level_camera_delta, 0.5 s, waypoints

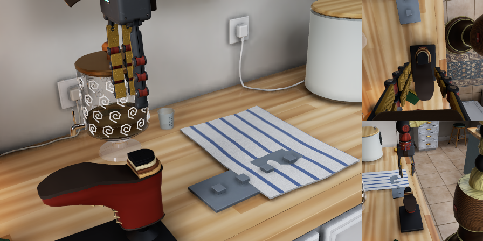R -92 271 691, 0 100 1, 46 0 -89, 51. Camera 589, -2 43 90, 100 5 0

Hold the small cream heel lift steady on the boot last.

done
